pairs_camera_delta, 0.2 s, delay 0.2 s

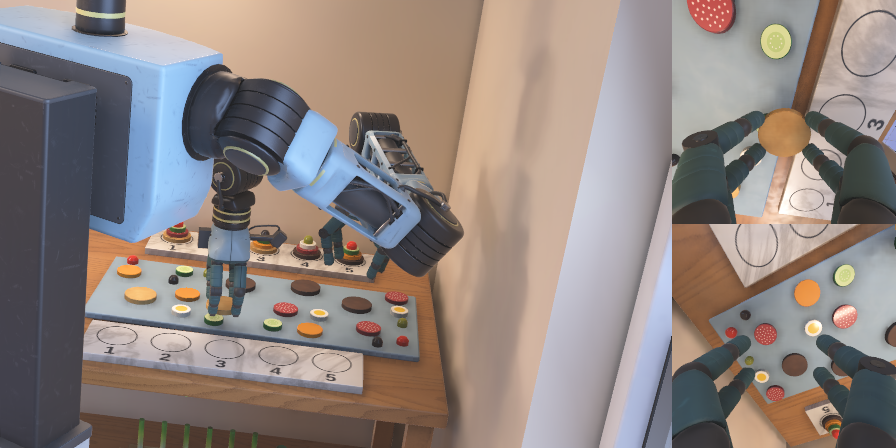R 32 61 1742, -13 93 35, -88 -27 39, 61, tips 19 -39 131, 19 38 131, -19 38 131, -19 -38 131. L -183 123 1708, -12 93 36, 17 38 -91, 37, tips 19 27 131, 19 -26 131, -19 -26 131, -19 27 131. Base. Camera 804, 13 -93 -35

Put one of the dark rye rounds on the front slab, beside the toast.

R: position x=+10 y=+21 z=+79 rotation rx=+0.6 ry=+0.2 rz=-0.4 grip=-8 thumb thumb_x=+0 thumb_y=+4 thumb_z=-1 index index_x=+0 index_y=-5 index_z=-1 middle middle_x=+0 middle_y=-5 middle_z=-1 ring ring_x=+0 ring_y=+5 ring_z=-1 | L: position x=+10 y=+47 z=-57 rotation rx=+0.8 ry=-9.2 rz=-3.7 grip=-4 thumb thumb_x=+0 thumb_y=-1 thumb_z=+0 index index_x=+0 index_y=+3 index_z=+0 middle middle_x=+0 middle_y=+3 middle_z=+0 ring ring_x=+0 ring_y=-3 ring_z=+0 | base forward=+0 left=+0 turn_left=+0.0
